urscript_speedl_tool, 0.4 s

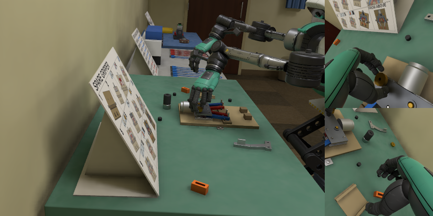R 199 318 1390, 0 100 1, -86 1 -50, 67, tips 15 6 125, 21 88 126, 4 88 126, -12 88 122, -28 90 109. L 151 392 1091, 0 100 0, 58 0 82, 32, tips 15 -23 124, 24 -70 125, 6 -71 126, -10 -40 66, -21 -39 60. Base. Camera 446, 2 35 94, 100 -5 0

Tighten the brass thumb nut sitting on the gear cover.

speedl(in_tool([0.000, 0.000, 0.000, 0.00, 0.00, 0.00]), a=5) # right
rq_move(79) # right
set_thumb([0.000, 0.000, 0.000]) # right
set_index([0.000, 0.000, 0.000]) # right
set_middle([0.000, 0.000, 0.000]) # right
set_ring([0.000, 0.000, 0.000]) # right
set_little([0.000, 0.000, 0.000]) # right
speedl(in_tool([0.000, 0.000, 0.001, 0.00, 0.00, 0.00]), a=5) # left
rq_move(232) # left
set_thumb([-0.001, -0.018, 0.000]) # left
set_index([0.000, 0.016, 0.000]) # left
set_middle([0.000, 0.019, -0.001]) # left
set_ring([0.000, 0.000, 0.000]) # left
set_little([0.000, 0.000, 0.000]) # left
set_base([0.000, 0.000, 0.000])
